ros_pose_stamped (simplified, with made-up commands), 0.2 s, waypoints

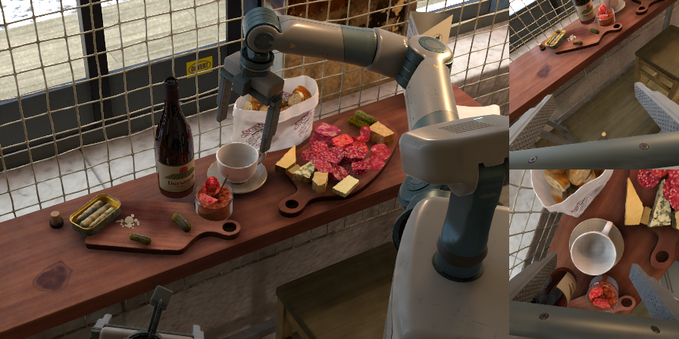R 484 -598 142, 14 -3 -99, -86 49 -14, 117. L 492 15 194, 22 -75 -62, -97 -18 -13, 128. Camera 163 841 1233, 16 -76 -63, -98 -21 2
right_pose: {position: {x: 0.4837, y: -0.5984, z: 0.1424}, orientation: {x: -0.502, y: 0.862, z: -0.048, w: 0.055}}
right_gripper: {position: 0.1172}
left_pose: {position: {x: 0.4918, y: 0.0149, z: 0.1945}, orientation: {x: 0.673, y: -0.598, z: 0.370, w: 0.229}}
left_gripper: {position: 0.1280}

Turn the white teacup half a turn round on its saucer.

right_pose: {position: {x: 0.4614, y: -0.5940, z: 0.1791}, orientation: {x: -0.498, y: 0.855, z: -0.092, w: 0.112}}
left_pose: {position: {x: 0.4911, y: 0.0145, z: 0.1946}, orientation: {x: 0.673, y: -0.598, z: 0.371, w: 0.229}}
